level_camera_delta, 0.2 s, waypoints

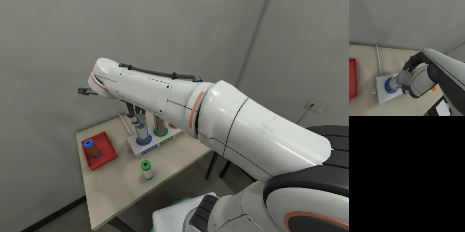R -167 410 447, -1 100 0, 12 0 99, 50, tips 11 30 176, 36 100 178, 9 104 177, -15 61 79, -31 60 72. Camera 609, 0 67 75, 100 0 0

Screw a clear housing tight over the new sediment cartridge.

R501500500500511500484t521540488i496481495m499479493r500501500l501500500
